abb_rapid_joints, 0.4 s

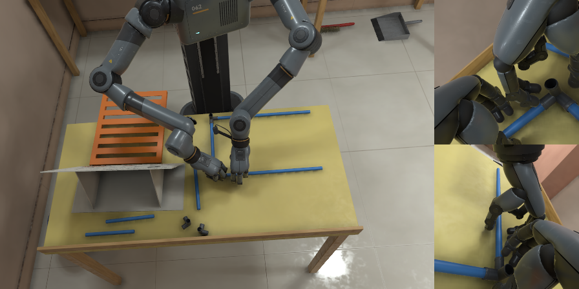R joints 28 59 -46 106 66 -45 -8, 564 -188 811, 1 1 -100, 65 76 2, 37, tips 17 21 124, 26 79 124, 6 72 125, -13 40 66. L joints 81 22 -108 83 37 -44 94, 592 -106 799, 0 -1 -100, -94 33 -1, 35, tips 17 -21 123, 26 -72 125, 6 -72 124, -13 -40 65. Torso joints 654. Base. Camera 1158 -302 2051, -49 12 -86, 33 94 -6
T_ROB_R: MoveAbsJ [27.7,59.4,-45.9,105.7,66.1,-44.9,-7.9], vmax, fine, tool0;
T_ROB_R: g_MoveTo 37.5;
T_ROB_R: Set_thumb [16.7,21.3,123.7];
T_ROB_R: Set_index [26.5,78.6,123.6];
T_ROB_R: Set_middle [5.6,72.0,125.0];
T_ROB_R: Set_ring [-13.1,40.3,65.7];
T_ROB_L: MoveAbsJ [81.0,21.9,-108.1,83.3,37.1,-43.8,94.1], vmax, fine, tool0;
T_ROB_L: g_MoveTo 34.6;
T_ROB_L: Set_thumb [17.0,-20.9,123.4];
T_ROB_L: Set_index [25.8,-71.9,124.8];
T_ROB_L: Set_middle [5.6,-72.0,124.4];
T_ROB_L: Set_ring [-13.1,-40.4,65.4];
Set_torso [654.1];
Set_base [0.0,0.0,0.0];

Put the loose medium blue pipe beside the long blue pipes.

T_ROB_R: MoveAbsJ [28.3,61.4,-44.4,108.4,67.4,-46.6,-6.6], vmax, fine, tool0;
T_ROB_R: g_MoveTo 34.7;
T_ROB_R: Set_thumb [16.3,21.4,123.7];
T_ROB_R: Set_index [25.4,73.4,124.6];
T_ROB_R: Set_middle [5.6,72.1,124.9];
T_ROB_R: Set_ring [-13.2,40.4,66.6];
T_ROB_L: MoveAbsJ [83.9,23.6,-107.8,86.6,39.4,-44.9,93.9], vmax, fine, tool0;
T_ROB_L: g_MoveTo 34.4;
T_ROB_L: Set_thumb [17.3,-21.0,123.1];
T_ROB_L: Set_index [25.7,-72.0,124.8];
T_ROB_L: Set_middle [5.6,-72.1,124.3];
T_ROB_L: Set_ring [-13.3,-40.5,65.9];
Set_torso [655.8];
